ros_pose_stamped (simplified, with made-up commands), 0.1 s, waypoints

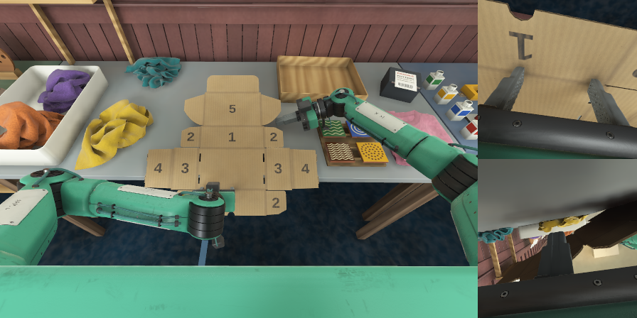R 677 -141 806, -3 92 -38, -100 -3 0, 0. L 430 66 760, 67 0 -75, 0 100 0, 80. Base. Head 0 54. Camera 128 -1 1343, 59 0 -81, 0 -100 0
right_pose: {position: {x: 0.6774, y: -0.1410, z: 0.8061}, orientation: {x: -0.596, y: 0.579, z: 0.399, w: 0.387}}
right_gripper: {position: 0.0000}
left_pose: {position: {x: 0.4297, y: 0.0659, z: 0.7597}, orientation: {x: -0.001, y: 0.934, z: 0.002, w: 0.357}}
left_gripper: {position: 0.0800}
base: {forward: 0.0000, left: 0.0000, turn_left: 0.000}
head: {pan: 0.001, tilt: 0.941}

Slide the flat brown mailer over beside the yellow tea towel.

right_pose: {position: {x: 0.6775, y: -0.1065, z: 0.7964}, orientation: {x: -0.604, y: 0.569, z: 0.406, w: 0.383}}
right_gripper: {position: 0.0009}
left_pose: {position: {x: 0.4303, y: 0.0661, z: 0.7591}, orientation: {x: -0.007, y: 0.936, z: 0.004, w: 0.353}}
base: {forward: -0.0001, left: 0.0000, turn_left: 0.000}
head: {pan: 0.008, tilt: 0.940}
